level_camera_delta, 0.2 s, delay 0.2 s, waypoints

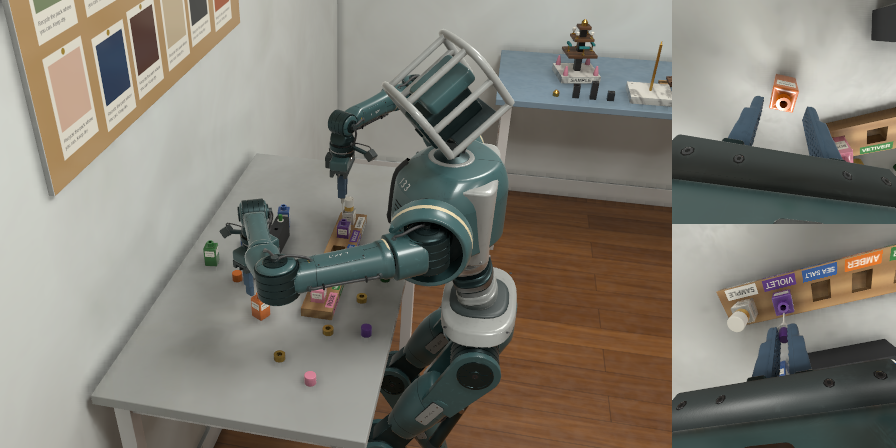R 14 1039 1794, 0 100 0, -22 0 -97, 11. L -193 1113 1467, 0 100 0, 67 0 74, 47. Base. Camera 1208, 0 54 84, 100 0 0

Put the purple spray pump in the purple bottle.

R503508500500499500490 L500500500501500500500 B500500500
